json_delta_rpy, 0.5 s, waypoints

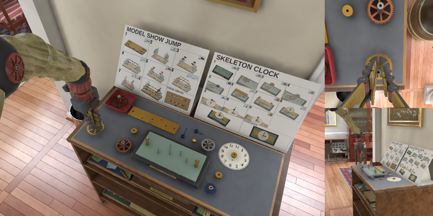R 620 277 77, 1 0 -100, -100 2 -1, 11. Base. Camera 200 -225 895, 58 27 -77, 44 -90 1

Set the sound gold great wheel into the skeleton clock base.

{"arm": {"position": {"x": 2.0, "y": -73.3, "z": 59.1}, "rotation": {"roll": 0.0, "pitch": 0.2, "yaw": 0.0}, "grip": 0.06}, "base": {"forward": 0.1, "left": 0.0, "turn_left": 0.0}}
